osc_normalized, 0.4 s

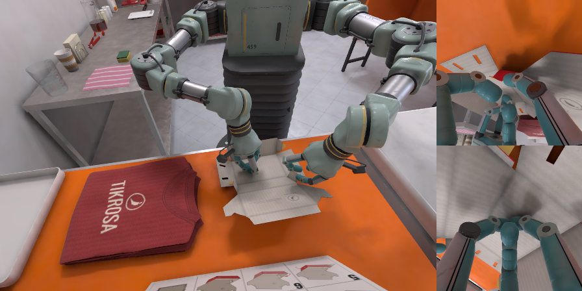R 546 -23 15, 20 27 -94, -92 -28 -27, 6, tips 0 -6 142, 7 4 145, 17 -9 108. L 585 106 51, -13 -30 -95, 92 32 -23, 10, tips 0 -1 146, 17 -9 108, -17 -10 108. Base. Camera 943 -43 571, -66 -14 -74, -12 99 -8

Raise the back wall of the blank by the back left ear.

[-0.002, 0.001, 0.002, 0.000, 0.000, 0.000, 0.84, 0.000, 0.000, 0.000, 0.011, 0.005, 0.001, 0.000, 0.000, 0.000, -0.101, -0.031, 0.042, 0.122, -0.420, -0.042, 0.85, 0.000, 0.000, 0.000, 0.000, 0.000, 0.000, 0.000, 0.000, 0.000, 0.000, 0.000, 0.000]
